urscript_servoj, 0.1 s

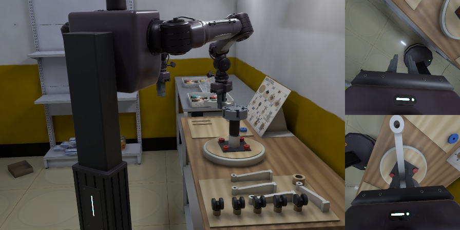R joints 96 29 -118 73 -67 12 68, 573 -207 235, 0 0 -100, 93 -37 0, 13. L joints 101 23 -114 87 -70 11 -52, 519 104 279, 0 0 -100, -44 -90 0, 25. Torso joints 848. Base. Camera -927 -746 693, 84 46 -30, 47 -88 -3
servoj([1.6702, 0.4997, -2.0636, 1.2773, -1.1607, 0.2020, 1.1804]) # right
rq_move(224) # right
servoj([1.7615, 0.3967, -1.9957, 1.5242, -1.2275, 0.1883, -0.9005]) # left
rq_move(198) # left
set_torso([0.848])
set_base([0.000, 0.000, 0.0000])

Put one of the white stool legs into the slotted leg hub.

servoj([1.6578, 0.4971, -2.0643, 1.2726, -1.1507, 0.1949, 1.1803]) # right
rq_move(254) # right
set_base([0.000, 0.000, 0.0001])
